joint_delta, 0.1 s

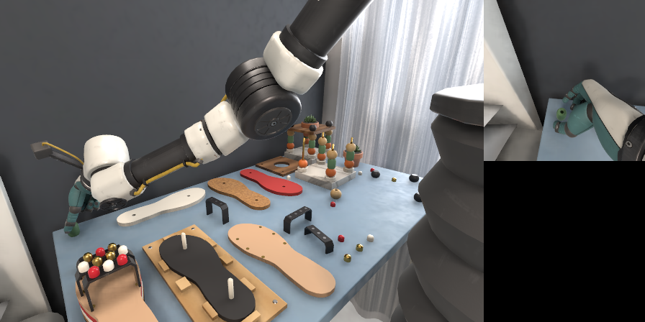R joints 10 39 46 -3 -35 110, 404 -704 39, 49 -6 -87, -12 -99 0, 28, tips 15 16 125, 15 76 126, 6 44 74, -10 40 66, -21 39 59. Torso joints 439. Base. Camera 316 -64 346, -47 -82 -33, -86 51 -4

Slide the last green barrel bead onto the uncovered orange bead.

R530485435473542504493t500504500i500493500m500500500r500500500l500500499 B500500500
